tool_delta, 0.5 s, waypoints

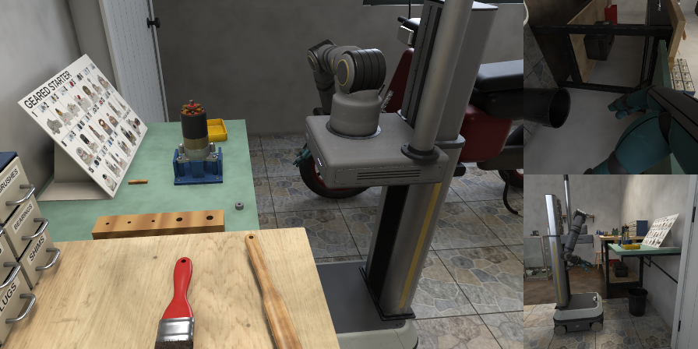R 138 702 1238, -71 70 0, -14 -14 -98, 81, tips 13 -10 103, 20 88 105, 6 88 106. Base. Camera 1379, 0 53 85, 100 0 0

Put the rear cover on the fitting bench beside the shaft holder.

R586482586500500500500t500501500i500500500m500500500 B500500500
